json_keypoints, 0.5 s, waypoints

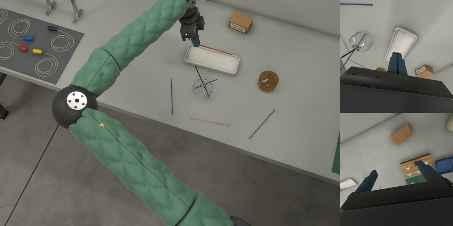R 893 68 254, 0 0 -100, 0 -100 0, 110. L 683 629 108, 2 -29 -96, 95 30 -7, 2. Camera -127 320 1309, 39 20 -90, 46 -89 1
{"right": {"points": [893.5, 68.5, 374.4, 893.2, 133.2, 254.2, 893.3, 3.2, 254.6]}, "left": {"points": [679.7, 663.9, 222.9, 692.9, 632.5, 107.3, 672.4, 625.9, 108.8]}}

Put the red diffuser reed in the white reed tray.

{"right": {"points": [893.6, 68.3, 374.2, 893.2, 133.0, 254.1, 893.4, 3.0, 254.4]}, "left": {"points": [686.4, 679.9, 143.0, 704.6, 629.3, 35.3, 684.9, 626.0, 35.3]}}
